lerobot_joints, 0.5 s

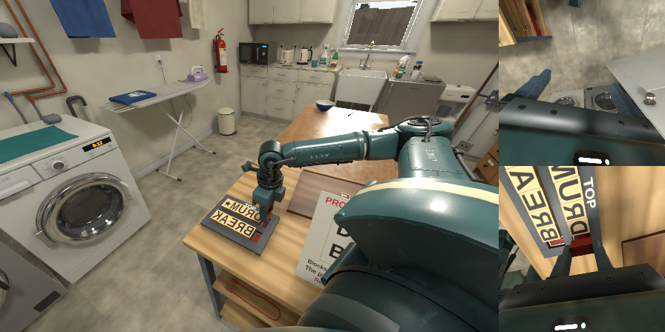R joints 83 78 -99 120 -99 77 22, 359 -346 72, 0 0 -100, 36 -93 0, 39. L joints 146 45 -125 93 -53 97 -141, 430 263 388, 0 0 -100, 0 100 0, 110. Torso joints 387. Base. Head -40 36. Camera 96 -56 531, 62 -52 -59, -64 -77 0
{"right_j1.pos": 83.1, "right_j2.pos": 78.4, "right_j3.pos": -98.7, "right_j4.pos": 119.7, "right_j5.pos": -98.9, "right_j6.pos": 77.4, "right_j7.pos": 21.6, "right_grip.pos": 35, "left_j1.pos": 145.8, "left_j2.pos": 45.0, "left_j3.pos": -124.8, "left_j4.pos": 93.5, "left_j5.pos": -53.2, "left_j6.pos": 97.1, "left_j7.pos": -141.1, "left_grip.pos": 100, "t1.pos": 387.3, "forward.pos": 0.0, "left.pos": 0.0, "turn_left.pos": 0.0, "pan.pos": -39.9, "tilt.pos": 36.0}

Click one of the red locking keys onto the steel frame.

{"right_j1.pos": 80.3, "right_j2.pos": 77.2, "right_j3.pos": -99.9, "right_j4.pos": 118.4, "right_j5.pos": -101.3, "right_j6.pos": 74.2, "right_j7.pos": 22.6, "right_grip.pos": 26, "left_j1.pos": 145.8, "left_j2.pos": 45.0, "left_j3.pos": -124.8, "left_j4.pos": 93.5, "left_j5.pos": -53.2, "left_j6.pos": 97.1, "left_j7.pos": -141.1, "left_grip.pos": 100, "t1.pos": 387.3, "forward.pos": 0.0, "left.pos": 0.2, "turn_left.pos": 0.0, "pan.pos": -39.8, "tilt.pos": 36.0}
